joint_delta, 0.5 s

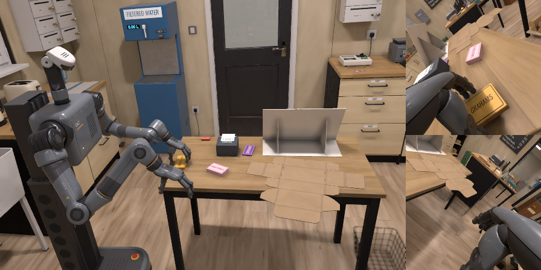R joints 16 18 -8 123 12 -99 20, 548 -230 993, 0 0 -100, 100 0 0, 96, tips 17 -13 122, 29 106 123, 6 107 125, -18 107 121. L joints -14 40 -17 126 14 -64 32, 461 276 830, 0 -1 -100, -100 2 0, 73, tips 17 -2 124, 28 -91 125, 6 -92 125, -17 -91 121. Torso joints 675. Base. Camera 806 -1220 1725, -12 89 -44, 99 9 -8

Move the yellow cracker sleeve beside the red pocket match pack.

L497493492481488521499498t500498500i500503500m500503500r500502500 B500500500
